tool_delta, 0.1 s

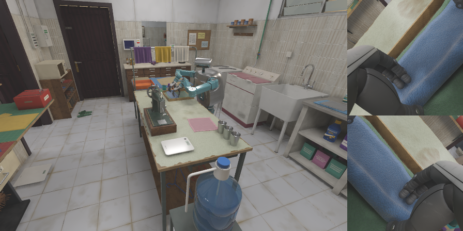R -9 735 2164, 1 100 1, -89 1 -45, 41, tips 15 19 124, 21 75 125, 4 74 125. L 45 735 1994, 1 100 0, 99 -1 13, 41, tips 15 -19 124, 21 -74 126, 4 -75 125. Base. Camera 1576, 0 46 89, 100 -1 0

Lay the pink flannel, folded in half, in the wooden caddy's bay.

R501498499500500500499t500500500i500500500m500501500 L500501499500500500499t500500500i500500500m500501500
